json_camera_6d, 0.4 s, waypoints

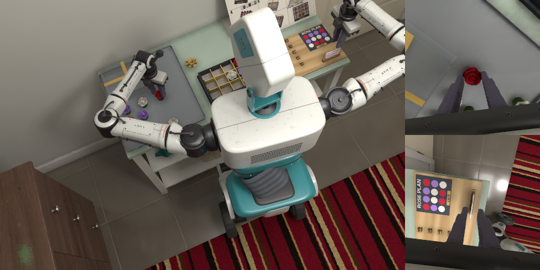R 573 -395 1557, 10 39 92, 38 83 -40, 22. L -196 -189 1643, 10 39 92, 92 31 -24, 40. Base. Camera 1461, -11 -39 -92
{"right": {"position": [0.573, -0.395, 1.557], "rotation": [0.918, -0.392, 0.064, 0.384, 0.834, -0.396], "gripper": 0.022}, "left": {"position": [-0.196, -0.189, 1.643], "rotation": [0.379, -0.866, 0.324, 0.919, 0.314, -0.238], "gripper": 0.040}, "base": [0.000, 0.000, 0.000]}

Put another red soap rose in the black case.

{"right": {"position": [0.573, -0.395, 1.558], "rotation": [0.918, -0.392, 0.064, 0.384, 0.834, -0.396], "gripper": 0.022}, "left": {"position": [-0.188, -0.211, 1.596], "rotation": [0.380, -0.865, 0.326, 0.918, 0.309, -0.248], "gripper": 0.036}, "base": [0.000, 0.000, 0.000]}
